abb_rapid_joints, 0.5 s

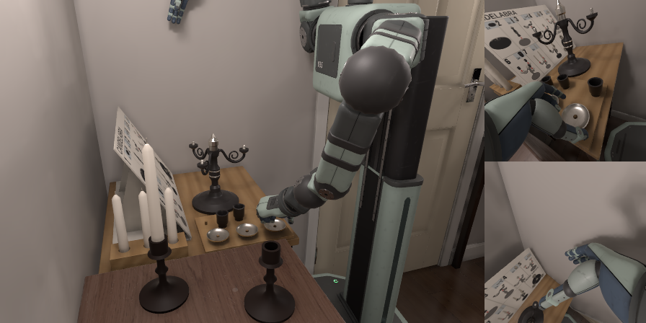R joints 170 -1 14 95 38 -50 67, 517 -204 539, 32 33 -89, 20 -94 -28, 81, tips 13 -10 103, 18 89 104, 3 90 105, -11 90 102. L joints 87 54 18 117 -27 5 -79, 302 155 51, -25 -46 -85, -87 50 -1, 47, tips 13 1 104, 13 -80 105, 5 -36 62, -8 -33 55. Torso joints 805. Base. Camera 515 883 515, -16 -91 -38, -98 18 -1
T_ROB_R: MoveAbsJ [170.2,-1.4,14.0,95.0,38.0,-50.2,67.4], vmax, fine, tool0;
T_ROB_R: g_MoveTo 80.6;
T_ROB_R: Set_thumb [12.5,-10.4,103.3];
T_ROB_R: Set_index [17.8,89.0,104.3];
T_ROB_R: Set_middle [3.3,89.6,105.3];
T_ROB_R: Set_ring [-10.6,89.9,102.2];
T_ROB_L: MoveAbsJ [86.8,53.7,18.1,117.3,-26.6,5.4,-78.6], vmax, fine, tool0;
T_ROB_L: g_MoveTo 46.7;
T_ROB_L: Set_thumb [12.9,1.2,104.3];
T_ROB_L: Set_index [12.7,-79.7,105.2];
T_ROB_L: Set_middle [5.1,-36.5,62.3];
T_ROB_L: Set_ring [-8.1,-33.4,55.2];
Set_torso [805.3];
Set_base [0.0,0.0,0.0];

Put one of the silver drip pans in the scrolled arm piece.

T_ROB_R: MoveAbsJ [170.2,-1.4,13.9,95.0,38.0,-50.2,67.3], vmax, fine, tool0;
T_ROB_L: MoveAbsJ [83.8,52.0,19.5,115.1,-27.7,5.9,-77.5], vmax, fine, tool0;
T_ROB_L: g_MoveTo 46.4;
T_ROB_L: Set_thumb [12.9,0.9,103.9];
T_ROB_L: Set_index [12.8,-79.9,105.1];
T_ROB_L: Set_middle [5.1,-36.6,61.6];
T_ROB_L: Set_ring [-8.1,-33.3,54.7];
Set_base [0.0,-0.1,0.0];
